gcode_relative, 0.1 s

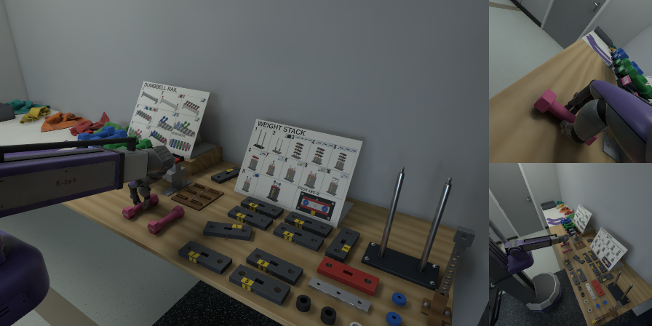R 586 118 24, 1 0 -100, 9 100 0, 17, tips 15 31 122, 23 63 123, 6 63 123, -8 29 72, -16 31 62. Base. Camera -107 -641 630, 81 41 -41, 46 -89 2

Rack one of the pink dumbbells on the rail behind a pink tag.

G91 G1 X0.0 Y0.0 Z0.0 A0.0 B0.0 C0.0 S2.1
